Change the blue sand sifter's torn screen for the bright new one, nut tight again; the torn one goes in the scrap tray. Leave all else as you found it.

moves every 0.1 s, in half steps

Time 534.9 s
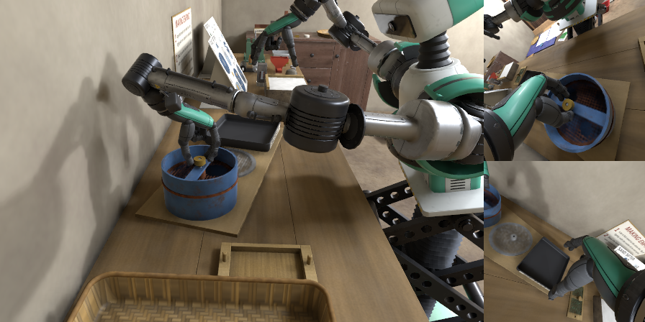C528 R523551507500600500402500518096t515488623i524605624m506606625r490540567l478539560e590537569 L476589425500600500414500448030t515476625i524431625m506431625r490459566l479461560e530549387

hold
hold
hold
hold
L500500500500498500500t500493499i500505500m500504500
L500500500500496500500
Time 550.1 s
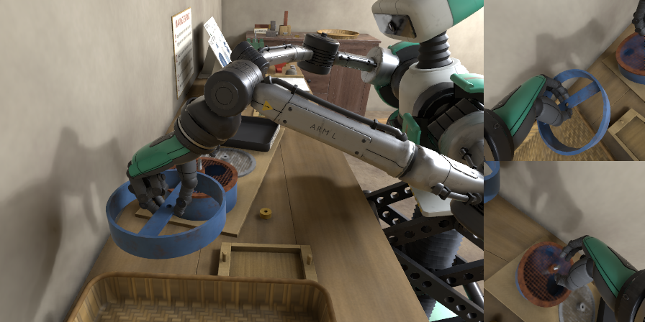C528 R476583424500600500400500503037t515521624i524573625m506572625r490540567l479539560e551543493 L472574358500600500596500472019t515470624i524436625m506436625r490458556l478458551e573549330

R502496502
hold
L500496502
hold
R500502500
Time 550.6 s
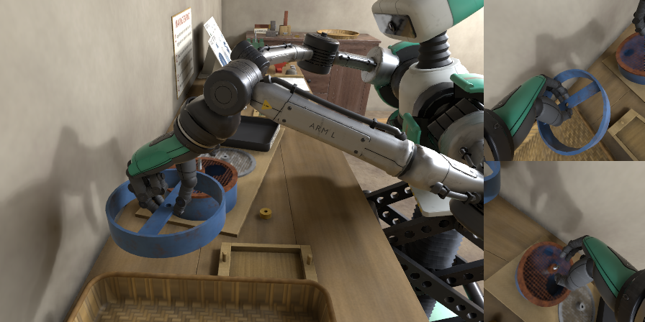C528 R476583424500600500400500503037t515521624i524573625m506572625r490540567l479539560e551543494 L472574358500600500596500472019t515470624i524436625m506436625r490458556l478458551e573549330

R498520502
R496538506
R496544506
R498540504
R500534502
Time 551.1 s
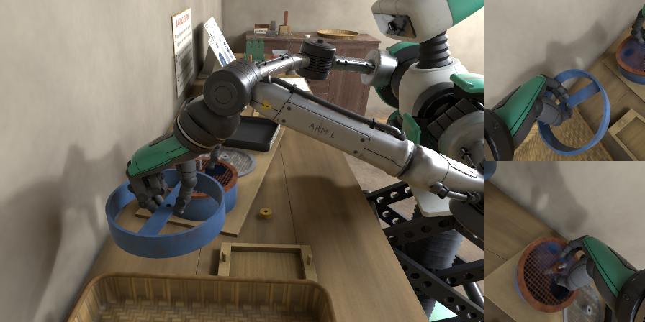C528 R475591425500600500400500503037t515521624i524573625m506572625r490540567l479539560e550547494 L472574358500600500596500472019t515470624i524436625m506436625r490458556l478458551e573549330

R502528502
R502516502
Lt500482494r500499500
hold
hold
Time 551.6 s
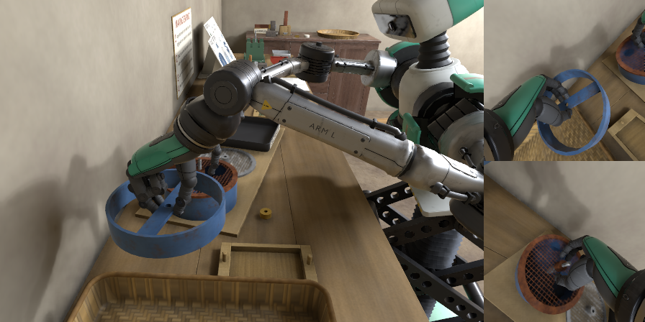C528 R475595425500600500400500503037t515521624i524573625m506572625r490540567l479539560e550549495 L472574358500600500596500472019t514470624i524436625m506436625r490457556l478458551e573549330

Rt500506500i500495500m500495500
Rt500511500i500490500m500490500
Rt500512500i500489500m500489500
Rt500502500i500499500m500499500r500500499l500500499
Rt501507498i499498499m500498499r500500498l500500498
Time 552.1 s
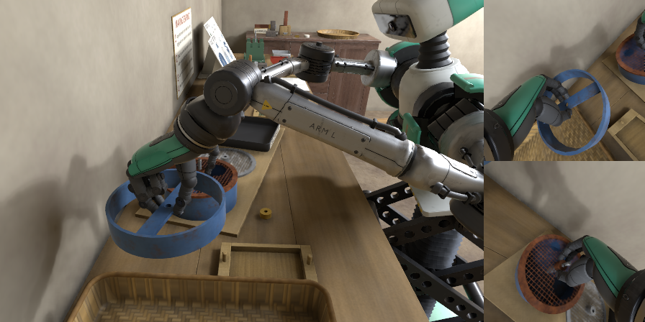C528 R475595425500600500400500503020t515529625i524565625m506564625r490540566l478539560e550549495 L472574358500600500596500472019t514470624i524436625m506436625r490457556l478458551e573549330

Rt501514495i499495498m500496498r500500497l501500497
Rt502519494i499492498m500492497r500500497
Rr500500497l501501497
R500494500t502518495i499492498m500494498r500500497
R500488500i499491498r500500497l500500498
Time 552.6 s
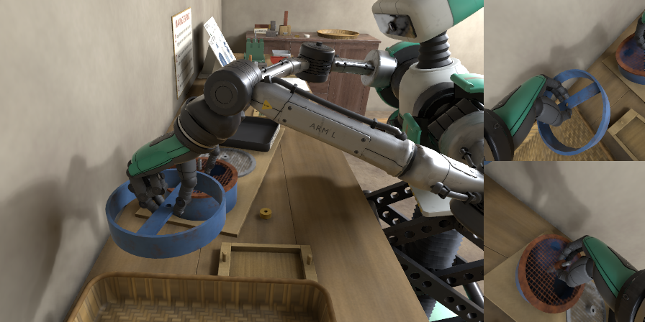C528 R476595425500600500400500503016t515532624i523563625m506561624r490540562l479540555e550549495 L472574358500600500596500472019t514470624i524436625m506436625r490457556l478458551e573549330

R500474500r500500497l500500498
R500458502t502518494l500500498
R500448502r500501497l500501498
R500444500
R500442506r500501498l500501498e506468496 Lt502482494m499510495
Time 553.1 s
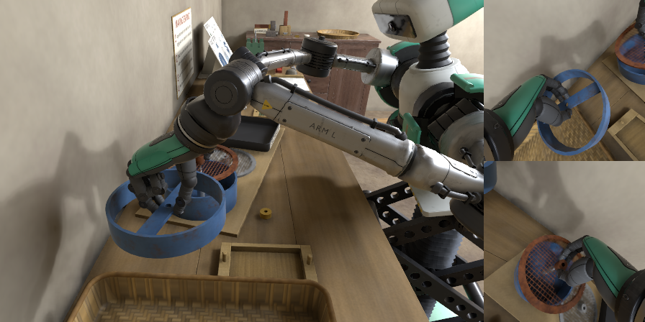C528 R476586425500600500400500503015t515532624i524563625m506561624r490541558l478541553e550545494 L472574358500600500596500472019t514470624i524436625m506436625r490457556l478458551e573549330

R503438516
R512454541500502500500t503517494r500501498
R524480575500506500500
R533502602500508500500
R534510612500508500500e510498621
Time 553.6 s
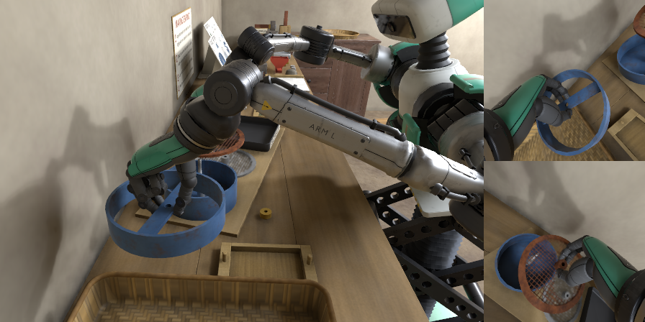C528 R480578442499600500400499507015t515532624i524563625m506561624r490542556l478541551e550540510 L472574358500600500596500472019t515470624i524436625m506436624r490457556l478458551e573549330

R535510610500508498500e519498611
R535510608500510498500e525504603
R537512608500510498500e531504598
R535512608500508498500
R535512610500508498500
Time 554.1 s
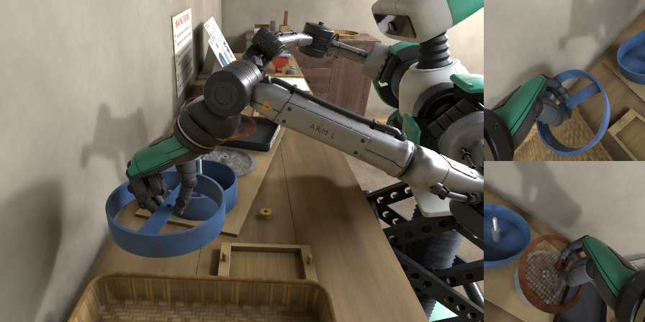C528 R489581471499600500401499515015t516533624i524563626m506561624r490542556l478541551e558541538 L472574358500600500596500472019t515470624i524436625m506436624r490457556l478458551e573549330

R535510610500508498500
R535512608500510498500e556510581
R535512608502510498500e562510577
R535510608502508498500e567512571
R535512608500508498500i498490496r499501500e573514568
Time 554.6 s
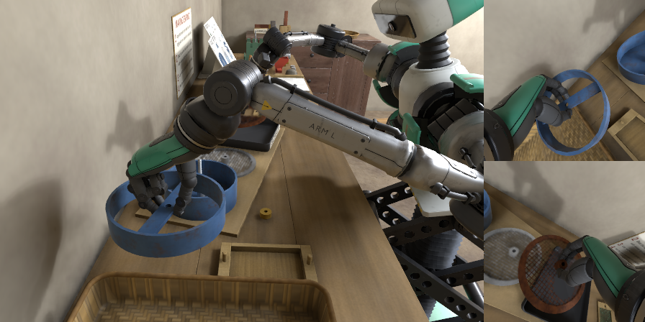C528 R497585499500600500403500523015t516533624i524563626m506561624r490542556l478541551e573545559 L472574358500600500596500472019t515470624i524436625m506436624r490457556l478458551e573549330

R533518604500508500500
R531534598500508500500
R524546573500506498500
R514552541502504498500 L502496500
R505542514
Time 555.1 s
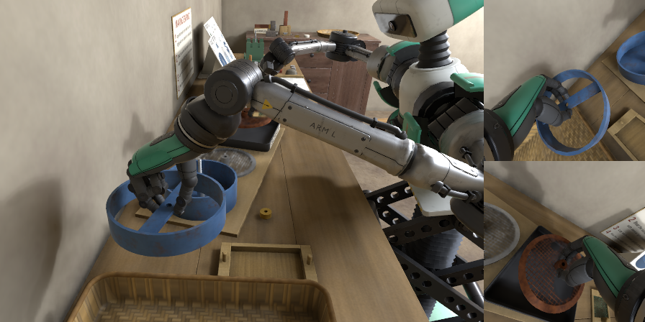C528 R503596518500600500404500528015t516533624i523564625m506561624r489543556l478541551e588551571 L472574358500600500596500472019t515470624i524436625m506436624r490457556l478458551e573549330

hold
R502502500
hold
R502498500
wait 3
R502500500
